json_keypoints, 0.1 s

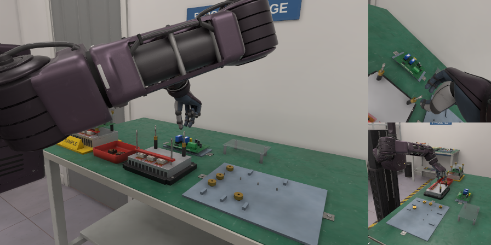R 520 -79 144, 0 0 -100, 100 2 0, 22, tips 13 22 104, 20 58 105, 5 57 105, -8 34 55, -18 33 50. Base. Camera -59 -476 324, 80 55 -24, 57 -82 2
{"arm": {"points": [520.2, -78.8, 264.2, 498.5, -79.2, 144.3, 541.0, -78.5, 144.2], "thumb": [13.0, 22.4, 104.1], "index": [19.6, 57.5, 105.1], "middle": [5.2, 57.4, 105.0], "ring": [-8.1, 33.7, 55.1], "little": [-18.1, 33.2, 49.7]}, "base": [0.0, 0.0, 0.000]}

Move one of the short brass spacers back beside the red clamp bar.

{"arm": {"points": [520.0, -78.6, 264.3, 496.7, -79.0, 144.4, 542.6, -78.3, 144.2], "thumb": [12.8, 19.5, 104.6], "index": [19.5, 58.0, 105.4], "middle": [5.2, 58.0, 105.3], "ring": [-7.9, 33.8, 55.5], "little": [-17.9, 33.3, 50.1]}}
